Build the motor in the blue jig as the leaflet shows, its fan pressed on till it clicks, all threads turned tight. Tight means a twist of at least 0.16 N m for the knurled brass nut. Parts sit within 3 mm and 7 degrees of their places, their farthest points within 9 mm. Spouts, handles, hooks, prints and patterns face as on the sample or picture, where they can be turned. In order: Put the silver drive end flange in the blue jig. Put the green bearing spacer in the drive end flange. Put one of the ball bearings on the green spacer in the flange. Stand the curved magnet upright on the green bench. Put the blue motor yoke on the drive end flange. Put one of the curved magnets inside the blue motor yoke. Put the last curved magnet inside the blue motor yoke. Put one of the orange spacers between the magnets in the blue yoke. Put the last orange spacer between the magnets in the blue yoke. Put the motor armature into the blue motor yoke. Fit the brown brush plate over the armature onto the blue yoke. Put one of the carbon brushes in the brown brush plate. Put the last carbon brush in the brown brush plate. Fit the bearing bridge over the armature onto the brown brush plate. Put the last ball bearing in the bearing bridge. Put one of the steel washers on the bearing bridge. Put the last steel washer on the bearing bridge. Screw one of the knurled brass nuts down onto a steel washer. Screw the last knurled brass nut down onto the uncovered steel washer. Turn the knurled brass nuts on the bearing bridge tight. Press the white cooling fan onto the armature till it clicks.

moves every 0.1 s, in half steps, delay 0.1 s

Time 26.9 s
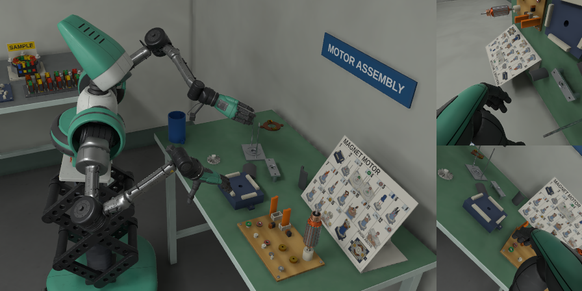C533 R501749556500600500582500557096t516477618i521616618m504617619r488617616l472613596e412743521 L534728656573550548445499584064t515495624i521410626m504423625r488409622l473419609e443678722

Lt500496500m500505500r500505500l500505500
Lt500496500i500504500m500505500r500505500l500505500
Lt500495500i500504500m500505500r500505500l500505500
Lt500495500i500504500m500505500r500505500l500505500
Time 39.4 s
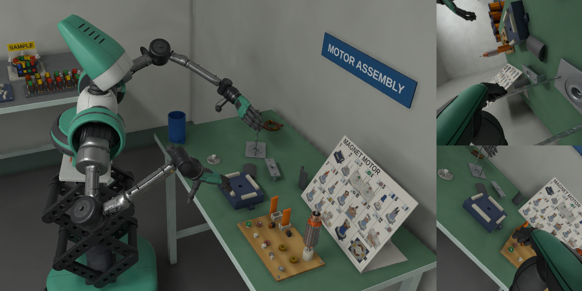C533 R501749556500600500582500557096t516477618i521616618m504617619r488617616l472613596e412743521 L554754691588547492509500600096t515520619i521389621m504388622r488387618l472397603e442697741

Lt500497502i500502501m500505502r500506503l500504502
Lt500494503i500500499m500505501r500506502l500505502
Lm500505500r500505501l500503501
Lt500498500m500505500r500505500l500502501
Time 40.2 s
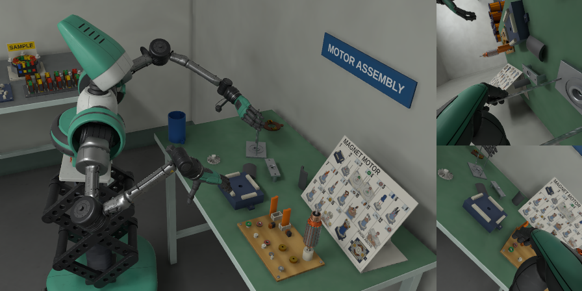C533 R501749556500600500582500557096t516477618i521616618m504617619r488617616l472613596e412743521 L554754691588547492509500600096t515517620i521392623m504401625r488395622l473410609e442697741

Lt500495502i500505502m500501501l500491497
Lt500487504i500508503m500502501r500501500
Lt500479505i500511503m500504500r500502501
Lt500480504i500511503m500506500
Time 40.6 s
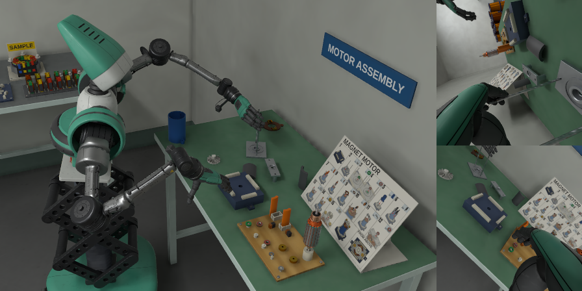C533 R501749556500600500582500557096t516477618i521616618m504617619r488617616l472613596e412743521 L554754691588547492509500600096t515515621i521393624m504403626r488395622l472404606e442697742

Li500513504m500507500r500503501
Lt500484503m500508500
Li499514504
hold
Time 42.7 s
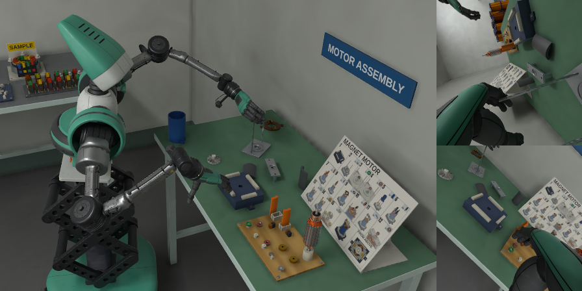C533 R501749556500600500582500557096t516477618i521616618m504617619r488617616l472613596e412743521 L554748691588547492509500600048t516482627i521418626m505421625r488398622l473415609e441693741

Lt501482494i500518497m500519499l500509500
Li500517498l500512500
Lt500490497l500514500
Lt500495499i500508499m500507499l500513500
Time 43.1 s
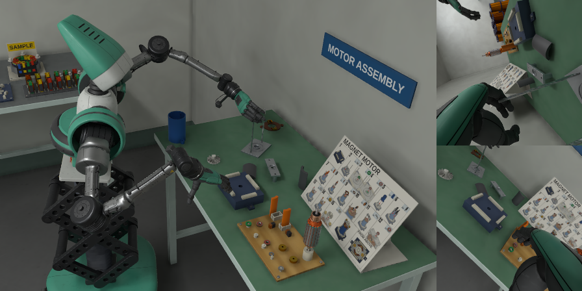C533 R501749556500600500582500557096t516477618i521616618m504617619r488617616l472613596e412743521 L554748691588547492509500600017t517467621i521433624m505438624r488398622l472425609e441693741

Lt500496499i500507499m500506499l500510500
Lt500495499m500505500l500507500
Lt500495499i500505499m500504500l500505500
Li500504500m500504500l500504500
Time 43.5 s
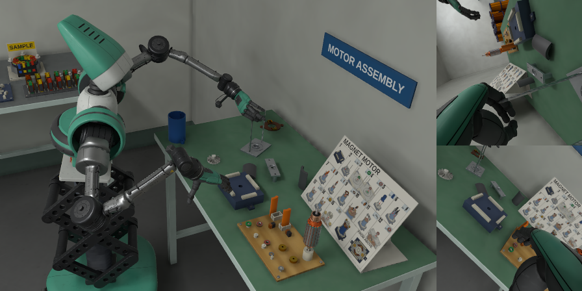C533 R501749556500600500582500557096t516477618i521616618m504617619r488617616l472613596e412743521 L554748691588547492509500600002t517461620i521442623m505446623r488398622l472439609e441693741

Lt500497500i500504500m500504500l500504500
Lt500497500i500504500m500503500
Lt500496499i500504499m500503499l501503500
Lt500496499i500505499m500504500l501503500
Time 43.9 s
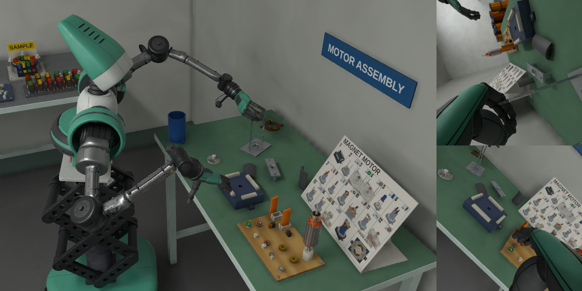C533 R501749556500600500582500557096t516477618i521616618m504617619r488617616l472613596e412743521 L554748691588547492509500600000t517457620i521445623m505450623r488398622l472444609e441693741

Lt500503501i500501500m500502500r500499500l500503500
Lt499510503i500497501m500499501r500498499l500503500
Lt499509503i500498501m500499501
Lt499503502i500500501m500500501l500501500
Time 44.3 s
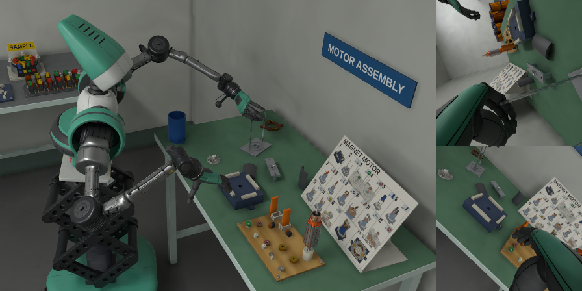C533 R501749556500600500582500557096t516477618i521616618m504617619r488617616l472613596e412743521 L554748691588547492509500600000t516460621i521445624m505452624r488397622l472448609e441693741

Lt501491498i500505499m500502499r500502500l500499500
Lt502485495i500508497m500504498r500503501l500501500
Lt501488495r500503501l500501500
Lt501491497i499506498m500504499r500502500l500502500
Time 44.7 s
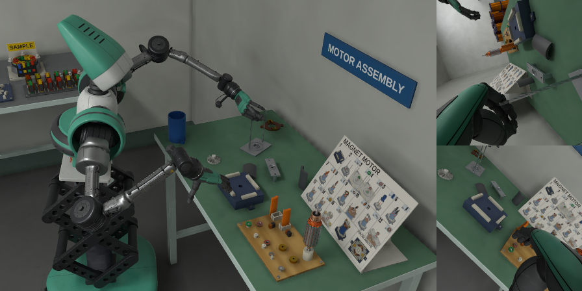C533 R501749556500600500582500557096t516477618i521616618m504617619r488617616l472613596e412743521 L554748691588547492509500600000t516458621i521447624m504452624r488398622l472448609e441693741

Lt500499500i499502500m500502500r500500499
Lt499507502i500498501m500500501r500499499
L500498500t499506502i500499501m500500501r499500500l500501500
Lr500501500
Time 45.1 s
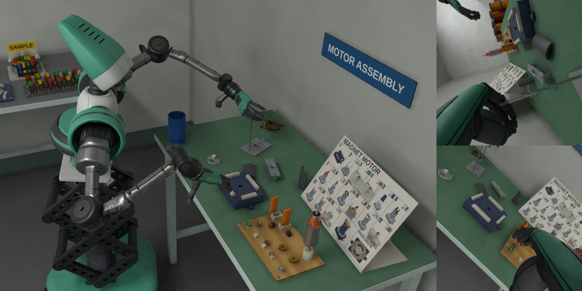C533 R501749556500600500582500557096t516477618i521616618m504617619r488617616l472613596e412743521 L554748691588547492509500600000t516461622i521446624m504454625r488399621l472450609e441693741

Lt500496499i500504499m500499499r500502500l500497500
L500498500t501490497i500506498m500503499l501500500
L500488500t500498499i500498500m500495501r500504501l498494502
L500474500t499517502i500483502m499476504r500510501l498484502
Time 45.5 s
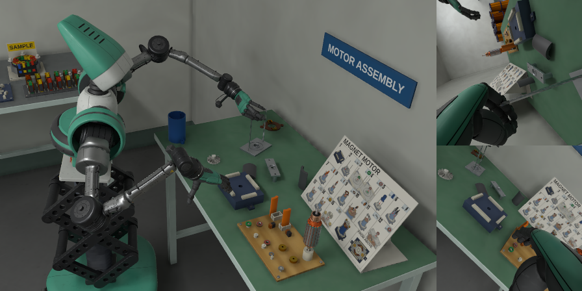C533 R501749556500600500582500557096t516477618i521616618m504617619r488617616l472613596e412743521 L554748691588547492509500600000t516459622i521448624m504453625r487401621l472449610e441693741

L498458500t499530502i501472501m499468502r500513500l500468500
L500450500498496500500t499527501i500477500m500471499r500510499l501473499
L508450500490486502500t500516500i500484499
L516458501482476501500m501493498l502493498
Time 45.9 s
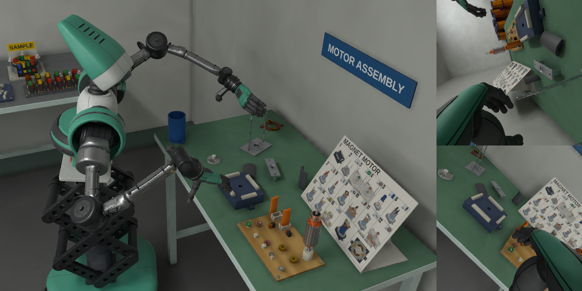C533 R501749556500600500582500557096t516477618i521616618m504617619r488617616l472613596e412742521 L555739691588547494506502600052t515487624i521421625m504420626r488414621l471418611e439689740

L519466502478470500500
L519470504476468503500m500499500
L517470505476470503500
L515470505478470502500
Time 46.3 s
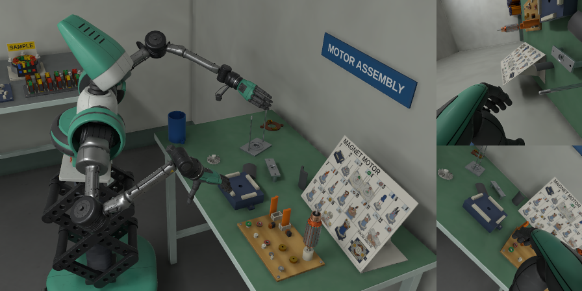C533 R501749556500600500582500557096t516477618i521616618m504617619r488617616l472613596e412743521 L559731692587549505484518597060t515491624i521416625m504416625r488415621l473414609e438688741

L512474508478468504500
L510478508477470507500
L506480511477470509500
L503482514479470508500
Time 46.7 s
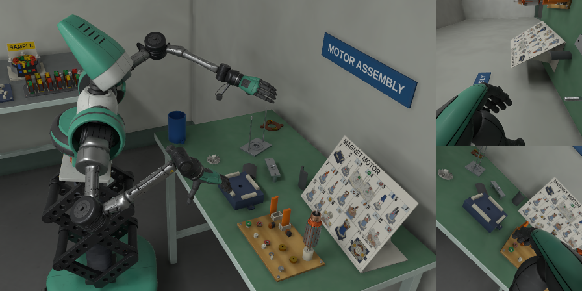C533 R501749556500600500582500557096t516477618i521616618m504617619r488617616l472613596e412743521 L561727694582554516462532587060t515491624i521416625m504416625r488415621l473414609e438690742

L497484515480472510500
L493486516478472512500
L491486514478472514500
L487490515479472516500
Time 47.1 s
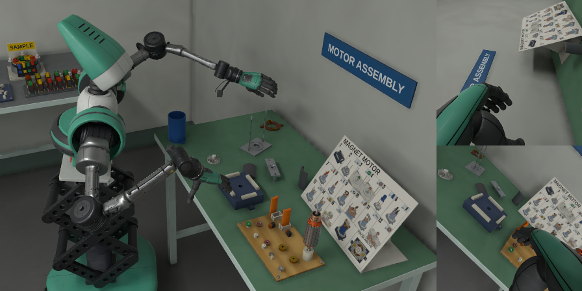C533 R501749556500600500582500557096t516477618i521616618m504617619r488617616l472613596e412743521 L560724698573564524441540570060t515491624i521416625m504416625r488415621l473414609e438690743

L482492514479472516500
L478494514479474518500
L474496515480476520500
L470496514481476520500
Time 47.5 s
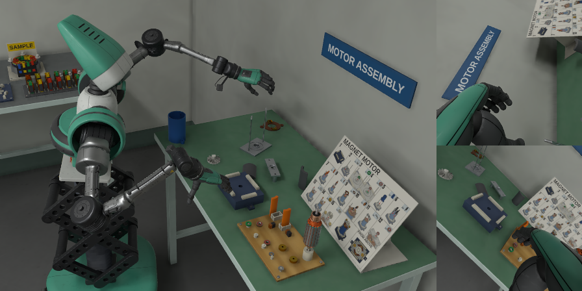C533 R501749556500600500582500557096t516477618i521616618m504617619r488617616l472613596e412743521 L556723701558577525424541550060t515491624i521416625m504416625r488415621l473414609e436686742

L466498513482476522500
L462498512480476524500
L455498511481478526500
L451498512483478526500
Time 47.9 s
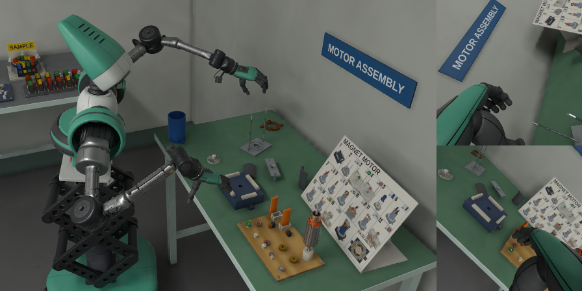C533 R501749556500600500582500557096t516477618i521616618m504617619r488617616l472613596e412742521 L548723704539589522410532530060t515491624i521416625m504416625r488415621l473414609e433683743

L447498510483480528500
L445496509483482530500
L443496511485478527500
L444498515486474523500
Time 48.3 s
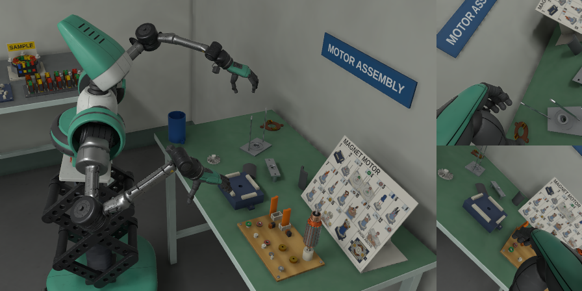C533 R501749556500600500582500557096t516477618i521616618m504617619r488617616l472613596e412742521 L535723706517597515402515513060t515491624i521416625m504416625r488415621l473414609e430681745

L447498521489470518500
L452500528491466514500
L459500532494464509500
L466502533497464507500
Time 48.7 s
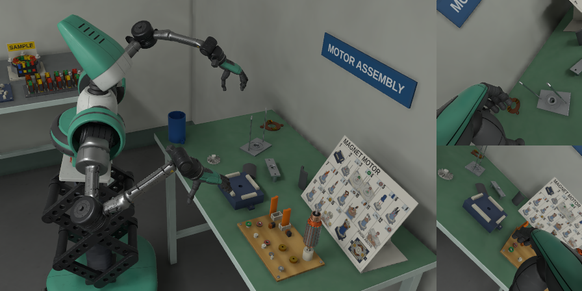C533 R501749556500600500582500557096t516477618i521616618m504617619r488617616l472613596e412742521 L524723711502600509401503488060t515491624i521416625m504416625r488415621l473414609e425680748

L470502534499462504500
L472500534500462502500
L472502534500462502500e485486499
L472502536500462502500e489496504
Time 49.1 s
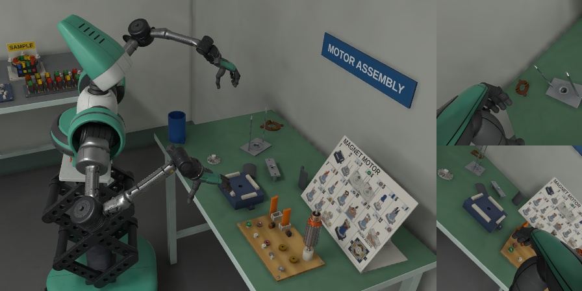C533 R501749556500600500582500557096t516477618i521616618m504617619r488617616l472613596e412743521 L517724718498600508408501461060t515491624i521416625m504416625r488415621l473414609e422678749

L472502536500462502500e496508509
L472502536500462500500
L472502536500462500500
L472502534500462502500
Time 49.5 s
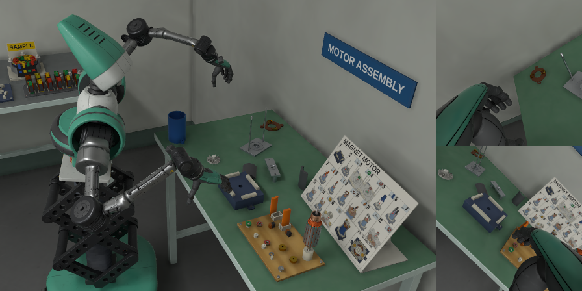C533 R501749556500600500582500557096t516477618i521616618m504617619r488617616l472613596e412742521 L511724726496600507423501437060t515491624i521416625m504416625r488415621l473414609e420678750

L475500527500468502500
L481500520500476502500
L490500512500488502500
L497500505500496500500
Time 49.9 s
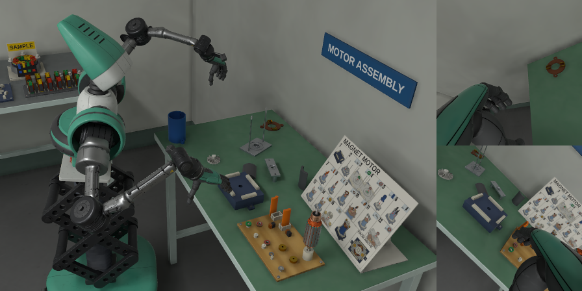C533 R501749556500600500582500557096t516477618i521616618m504617619r488617616l472613596e412742521 L506724731493600505438500422060t515491624i521416625m504416625r488415621l473414609e418678751

hold
L500500500
hold
B503496497
B509490492
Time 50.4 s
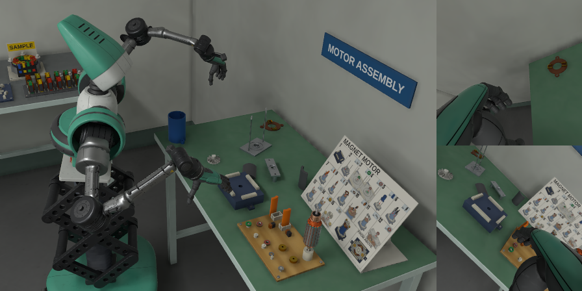C533 R501749556500600500582500557096t516477618i521616618m504617619r488617616l472613596e412743521 L506724732494600505439500421060t515491624i521416625m504416625r488415621l473414609e418678751

B517481486
L509502492500500502500 B524474481
B529467476
B533462472
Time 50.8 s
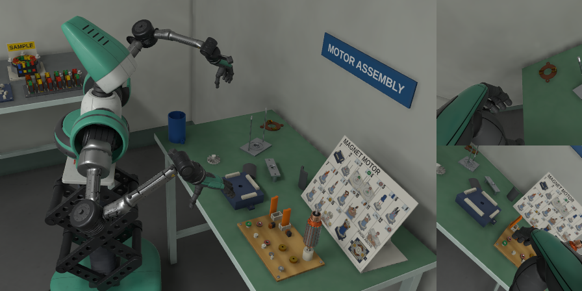C533 R504748546501600499584500554096t516477618i521616618m504617619r488617616l472613596e415742514 L516724722494600505436500423060t515491624i521416625m504416625r488415621l473414609e430678744

L500498498 B536458470
B538457468
B538456468
B537457469
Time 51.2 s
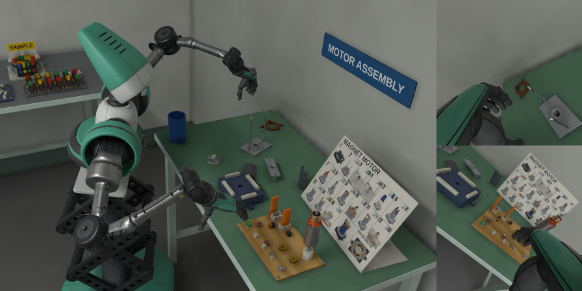C533 R514749520500600500589500546096t516477618i521616618m504617619r488617616l472613596e421743496 L541724694494600506429500429060t515491624i521416625m504416625r488415621l473414609e457678724

B534460471
B530465474
B525471478
B520478484
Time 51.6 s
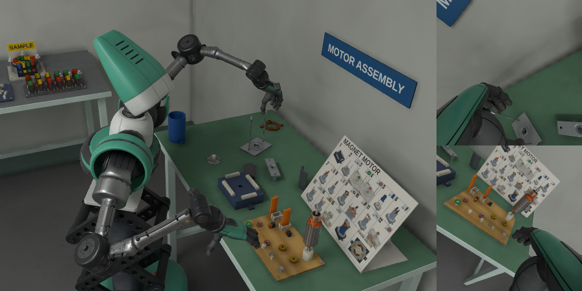C533 R520749493500600500592500538096t516477618i521616618m504617619r488617616l472613596e425743478 L563725664494600507423500436060t515491624i521416625m504416625r488415621l473414609e481678702

B513486489
hold
hold
hold
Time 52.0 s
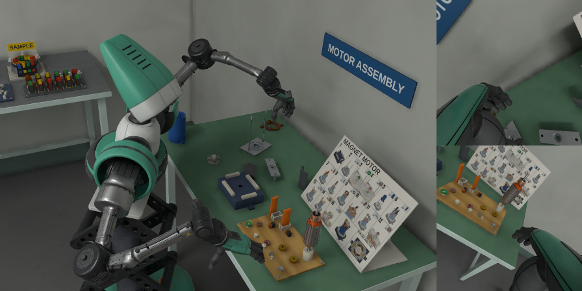C533 R522749483500600500594500535096t516477618i521616618m504617619r488617616l472613596e427743471 L571725652494600507421500439060t515491624i521416625m504416625r488415621l473414609e490678693

hold
hold
hold
hold
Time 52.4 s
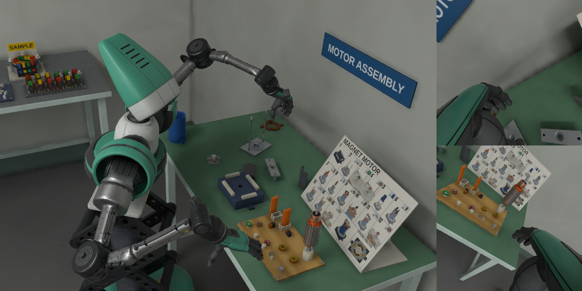C533 R521749484500600500594500535096t516477618i521616618m504617619r488617616l472613596e426742472 L570724653495600506421500439060t515491624i521416625m504416625r488415621l473414609e489678693

hold
hold
hold
hold
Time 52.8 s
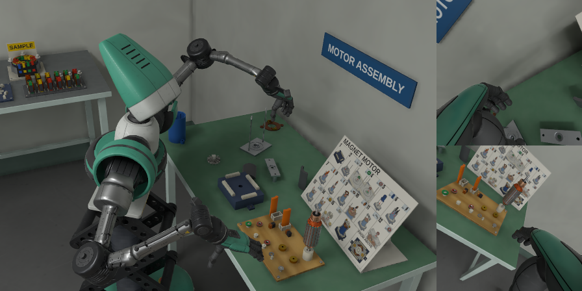C533 R521749484500600500594500535096t516477618i521616618m504617619r488617616l472613596e427742472 L570724653495600506421500439060t515491624i521416625m504416625r488415621l473414609e490678693

Lt500502500i500497501m500499500r500501500
Lt500508501i501490502m501494501r500514497l500505501
Lt500515500i502485500m501486500r501532483l503525496
Lt500518499i502487499m502482500r502541460l507546476
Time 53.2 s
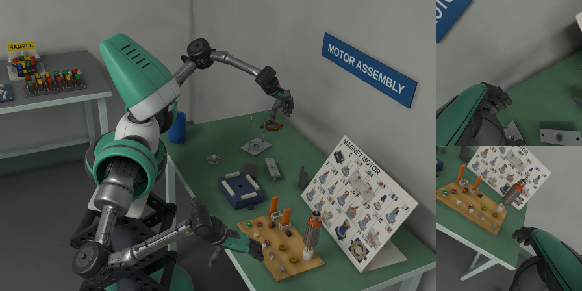C533 R521749484500600500594500535096t516477618i521616618m504617619r488617616l472613596e427743472 L570724653495600507421500439067t515494625i521411626m504414626r487419621l473415609e490678693

Lt500513498i502489498m502485499r502527454l505539456
Lr501511469l502517461
Li500497499r501502489l500502478
Lm500499500r500500498l500499491
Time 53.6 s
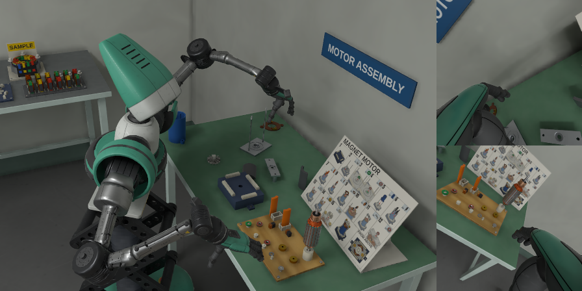C533 R521749484500600500594500535096t516477618i521616618m504617619r488617616l472613596e427742472 L570724653495600506421500439096t515512623i524395625m506395625r490460572l479462569e490678693

Lr500499495
Lr500500498
Lt500494501i500505501m500502500r500500497
L497504507500492500500t500488501i500511501m500507500
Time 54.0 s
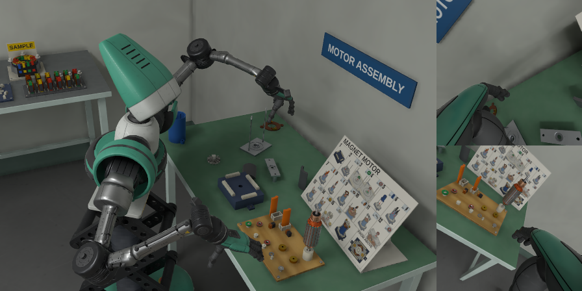C533 R521749484500600500594500535096t516477618i521616618m504617619r488617616l472613596e427742472 L570724653495600506421500439096t515512623i524394624m507394625r490460568l478461560e490678693

L493508516500484500500t500484501i500514501m500512500
L491514526500474500500t500487500i500512500m500512500
L486518535500466500500t500487500i500511500m500512500
L485522540500462500500t500486500i500511500m500512500
